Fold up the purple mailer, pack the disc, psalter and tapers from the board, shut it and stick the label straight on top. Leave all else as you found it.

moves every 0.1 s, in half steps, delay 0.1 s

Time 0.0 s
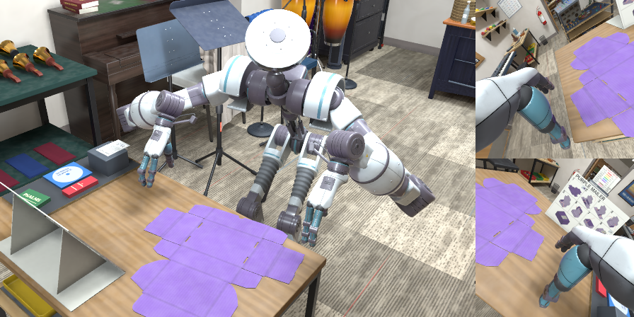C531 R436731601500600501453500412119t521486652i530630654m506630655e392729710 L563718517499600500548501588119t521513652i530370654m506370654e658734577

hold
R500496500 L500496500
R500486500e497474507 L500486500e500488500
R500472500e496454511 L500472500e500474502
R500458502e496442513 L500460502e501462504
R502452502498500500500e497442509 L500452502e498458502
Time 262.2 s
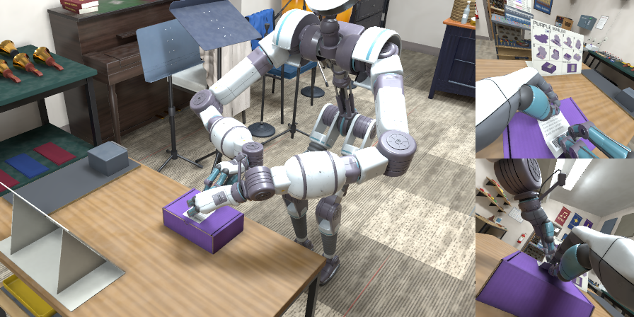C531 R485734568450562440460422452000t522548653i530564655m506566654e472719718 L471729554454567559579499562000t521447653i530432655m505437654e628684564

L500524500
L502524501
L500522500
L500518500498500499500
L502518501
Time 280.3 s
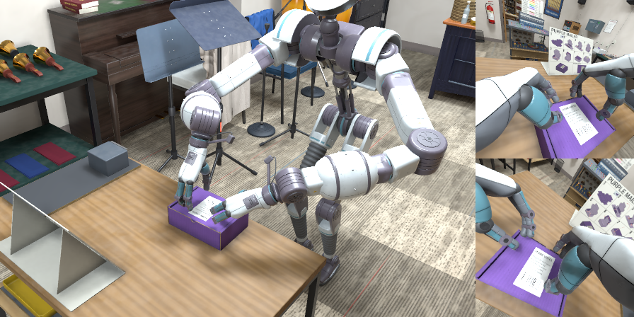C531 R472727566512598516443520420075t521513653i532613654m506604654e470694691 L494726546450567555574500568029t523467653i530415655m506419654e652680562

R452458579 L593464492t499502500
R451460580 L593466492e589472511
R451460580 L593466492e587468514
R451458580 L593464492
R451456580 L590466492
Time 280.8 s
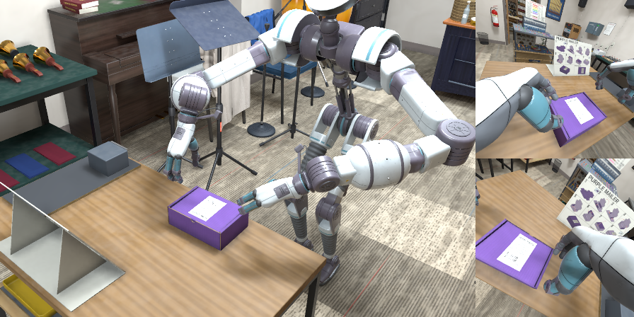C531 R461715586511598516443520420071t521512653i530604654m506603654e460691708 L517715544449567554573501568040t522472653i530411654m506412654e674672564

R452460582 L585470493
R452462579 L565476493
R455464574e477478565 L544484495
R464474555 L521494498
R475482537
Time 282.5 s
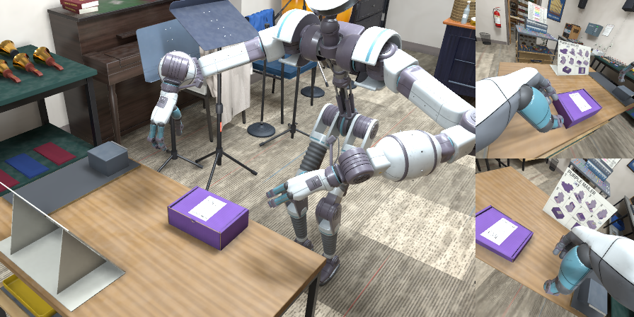C531 R446702612512598516443520420071t521512653i530604654m506603654e452685731 L537707542450567555574500567041t522472653i530411654m506412654e691667569

hold
hold
hold
hold
hold
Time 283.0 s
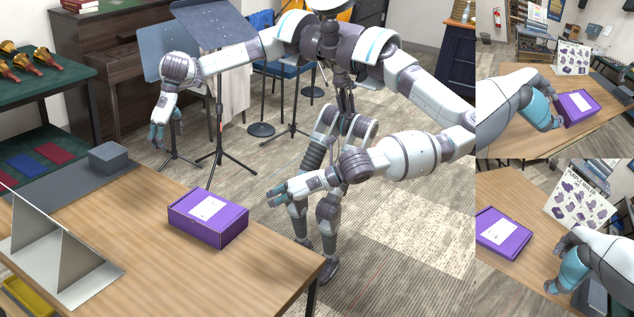C531 R446702612512598517443520420071t521512653i530604654m506603654e452685731 L537707542450567555574500567041t522472653i530411654m506412654e691667569

hold
hold
hold
hold
hold
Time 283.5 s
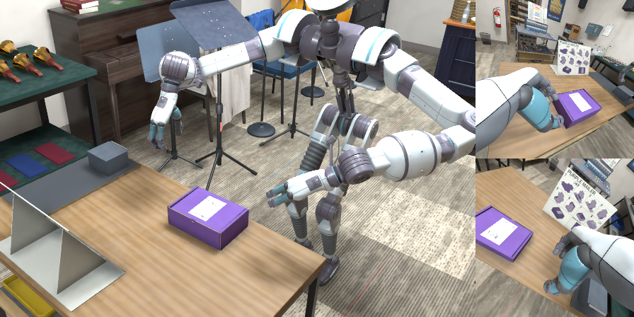C531 R446702612512598516443520420071t521512653i530604654m506603654e452685731 L537707542450567555574500567041t522472653i530411654m506412654e691667569

done
